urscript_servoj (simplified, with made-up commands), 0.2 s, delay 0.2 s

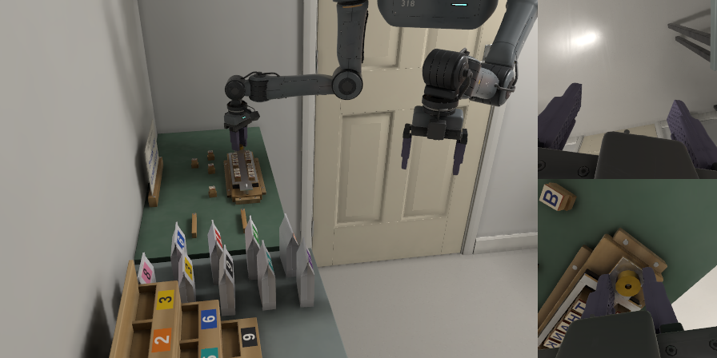R joints -1 -7 80 98 -5 -91 32, 107 -592 60, 0 0 -100, -96 30 0, 33. L joints 34 -14 -17 78 -3 -115 25, 565 29 291, 0 0 -100, 0 -100 0, 94. Torso joints 670. Base. Camera 1543 -15 773, -83 -27 -48, -30 95 -2
right: servoj([-0.0195, -0.1209, 1.3980, 1.7127, -0.0848, -1.5879, 0.5569])
right: rq_move(166)
left: servoj([0.5955, -0.2401, -0.2955, 1.3619, -0.0603, -1.9986, 0.4324])
left: rq_move(0)
set_torso([0.670])
set_base([0.000, 0.000, 0.0000])

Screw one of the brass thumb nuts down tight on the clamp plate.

right: servoj([0.0102, -0.0885, 1.5284, 1.6766, -0.6383, -1.5901, 0.0235])
left: servoj([0.5948, -0.2404, -0.2960, 1.3612, -0.0601, -1.9974, 0.4329])
